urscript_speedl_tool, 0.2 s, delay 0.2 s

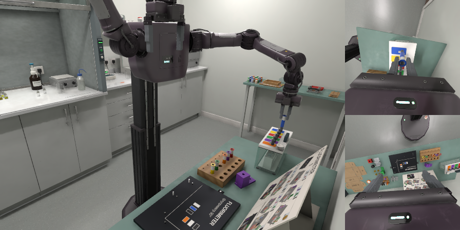R -21 53 679, 0 100 0, 74 0 68, 110. L 589 414 1003, 1 100 0, 80 -1 -60, 20. Base. Camera 639, 1 38 92, 100 -2 0

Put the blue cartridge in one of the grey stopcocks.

speedl(in_tool([0.000, 0.000, 0.000, 0.00, 0.00, 0.00]), a=5) # right
rq_move(0) # right
speedl(in_tool([0.000, 0.000, 0.000, 0.00, 0.00, 0.00]), a=5) # left
rq_move(179) # left
set_base([0.000, 0.000, 0.00])
